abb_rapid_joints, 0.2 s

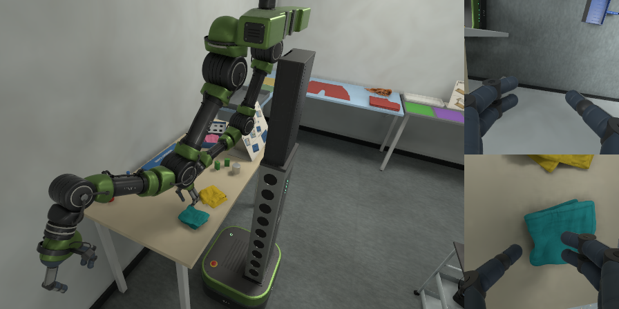R joints -76 18 61 -34 -75 -94, 246 251 89, -11 0 -99, -99 3 11, 45, tips 0 -32 145, 12 30 146, -12 30 146. L joints 79 34 84 -10 -79 -166, 182 845 371, 0 0 -100, -8 100 0, 55, tips 0 37 146, 12 -36 147, -12 -35 147. Torso joints 818. Base. Camera -309 1025 1014, 33 -76 -56, -90 -43 6
T_ROB_R: MoveAbsJ [-75.9,18.4,61.5,-34.4,-74.7,-94.2], vmax, fine, tool0;
T_ROB_R: g_MoveTo 44.8;
T_ROB_R: Set_thumb [0.0,-31.5,145.3];
T_ROB_R: Set_index [11.5,30.4,146.4];
T_ROB_R: Set_middle [-11.5,30.3,146.3];
T_ROB_L: MoveAbsJ [79.0,33.8,84.0,-10.3,-78.9,-165.8], vmax, fine, tool0;
T_ROB_L: g_MoveTo 55.3;
T_ROB_L: Set_thumb [0.0,37.0,145.5];
T_ROB_L: Set_index [11.5,-35.6,146.9];
T_ROB_L: Set_middle [-11.5,-35.2,146.6];
Set_torso [818.3];
Set_base [0.0,0.0,0.0];

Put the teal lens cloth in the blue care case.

T_ROB_R: MoveAbsJ [-76.1,19.3,59.1,-34.6,-73.4,-93.1], vmax, fine, tool0;
T_ROB_R: g_MoveTo 45.1;
T_ROB_R: Set_thumb [0.0,-32.1,145.3];
T_ROB_R: Set_index [11.5,30.7,146.4];
T_ROB_R: Set_middle [-11.5,30.1,146.3];
T_ROB_L: g_MoveTo 55.5;
T_ROB_L: Set_thumb [0.0,37.8,145.2];
T_ROB_L: Set_index [11.5,-35.5,146.9];
T_ROB_L: Set_middle [-11.5,-35.5,146.7];
Set_base [0.0,0.1,0.0];
